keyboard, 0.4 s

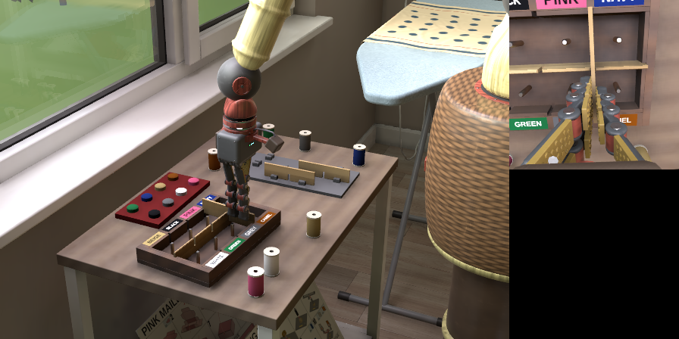R -34 741 1325, -1 100 2, 51 -1 86, 3. Camera 1541, 0 44 90, 100 1 0

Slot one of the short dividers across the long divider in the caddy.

> a1 f9 s1 k1 l1 x3
